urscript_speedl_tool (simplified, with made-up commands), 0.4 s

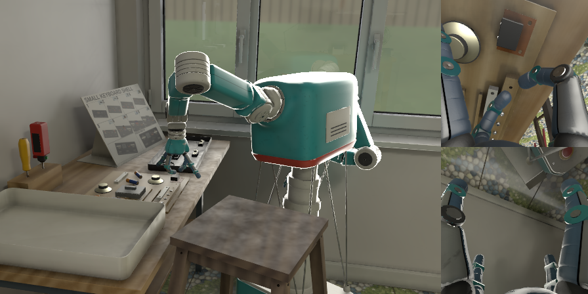R 385 738 1826, 0 100 -3, -84 2 54, 126, tips 0 -73 123, 72 0 123, 0 72 123, -72 0 123. L -136 507 1373, 0 100 1, 61 -1 79, 17, tips 0 15 111, 92 0 112, 0 -15 111, -96 0 109. Base. Camera 1291, 1 29 96, 100 -3 0

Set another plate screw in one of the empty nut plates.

right: speedl(in_tool([0.000, 0.000, 0.000, 0.00, 0.00, 0.00]), a=5)
right: rq_move(0)
right: set_thumb([0.000, 0.000, 0.000])
right: set_index([0.000, 0.000, 0.000])
right: set_middle([0.000, 0.000, 0.000])
right: set_ring([0.000, 0.000, 0.000])
left: speedl(in_tool([-0.093, -0.161, 0.002, 0.00, 0.00, -0.23]), a=5)
left: rq_move(221)
left: set_thumb([0.000, 0.000, 0.000])
left: set_index([-0.003, 0.000, 0.002])
left: set_middle([0.000, 0.000, 0.000])
left: set_ring([0.000, 0.000, 0.000])
set_base([0.000, 0.000, 0.000])
